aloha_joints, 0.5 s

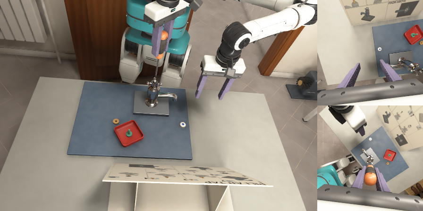R joints 109 -6 -82 71 106 -101 -162, 408 98 316, 0 0 -100, 88 -48 0, 32. L joints 113 64 -112 113 -81 85 -117, 414 308 180, 0 0 -100, 29 -96 0, 76. Torso joints 383. Base. Camera 1007 203 811, -60 -7 -79, -28 95 12
[1.974, 1.118, -1.952, 1.974, -1.422, 1.487, -2.034, 0.59, 1.900, -0.110, -1.428, 1.233, 1.852, -1.770, -2.819, 0.25, 0.383, 0.000, 0.000, 0.000]

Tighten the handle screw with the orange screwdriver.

[1.974, 1.118, -1.952, 1.975, -1.422, 1.487, -2.033, 0.59, 1.873, -0.103, -1.440, 1.259, 1.834, -1.749, -2.807, 0.00, 0.383, 0.000, 0.000, 0.000]
